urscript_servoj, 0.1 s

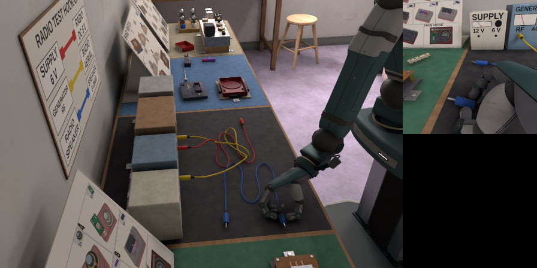R joints -24 26 132 -35 57, 539 255 -2, 24 66 -71, 95 -31 4, 9, tips 18 30 106, 18 64 108, 6 44 73. Torso joints 472. Base. Camera 833 773 655, -16 -81 -57, -98 22 -3
servoj([-0.4212, 0.4457, 2.3073, -0.6063, 0.9970])
rq_move(231)
set_thumb([0.018, 0.030, 0.106])
set_index([0.018, 0.064, 0.108])
set_middle([0.006, 0.044, 0.073])
set_torso([0.472])
set_base([0.000, 0.000, 0.0000])

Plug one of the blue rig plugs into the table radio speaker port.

servoj([-0.4203, 0.4521, 2.3054, -0.6107, 0.9973])
rq_move(249)
set_thumb([0.018, 0.034, 0.106])
set_index([0.019, 0.059, 0.108])
set_middle([0.006, 0.044, 0.074])
set_base([0.000, 0.000, 0.0002])
